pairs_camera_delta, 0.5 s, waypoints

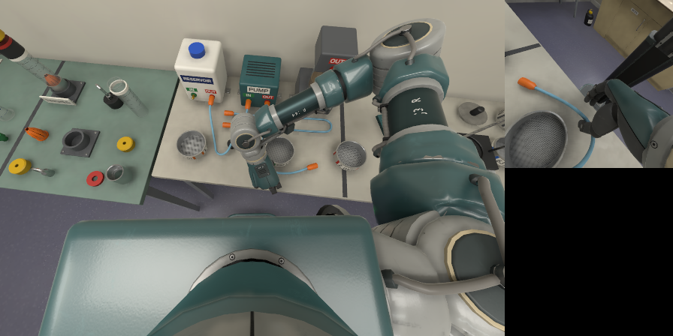R 64 25 612, 18 8 98, 32 94 -14, 39, tips 15 19 124, 23 73 125, 6 74 125, -10 40 66, -22 39 59. Base. Camera 641, 0 -31 -95

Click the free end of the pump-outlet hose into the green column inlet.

position x=+25 y=-15 z=-32 rotation rx=-1.5 ry=+0.2 rz=+0.9 grip=-1 thumb thumb_x=+0 thumb_y=+0 thumb_z=+0 index index_x=+0 index_y=+0 index_z=+0 middle middle_x=+0 middle_y=+1 middle_z=+0 ring ring_x=+0 ring_y=+0 ring_z=+0 little little_x=+1 little_y=+0 little_z=+0 | base forward=+0 left=+0 turn_left=+0.0
